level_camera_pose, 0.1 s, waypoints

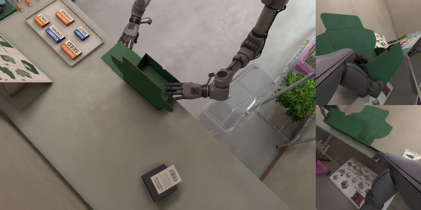R 7 1208 716, -8 77 -63, -26 -62 -74, 96, tips 15 -38 107, 29 132 105, 5 133 106, -19 132 102, -45 125 82. L 229 1073 431, -55 80 24, 83 53 16, 62, tips 34 -23 124, 25 -100 125, 5 -100 126, -17 -112 117, -42 -109 84. Base. Camera 1961, 13 95 30, 99 -13 0
R502802429492577437474438426096t500500500i500500500m500500500r500500500l500500500 L557768358445580524583553516062t500500500i500500500m500500500r500500500l500500500 B500500500

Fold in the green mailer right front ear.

Rt500501500m500499500 L557768358445580524583553516058t502496500m500501500r501510504
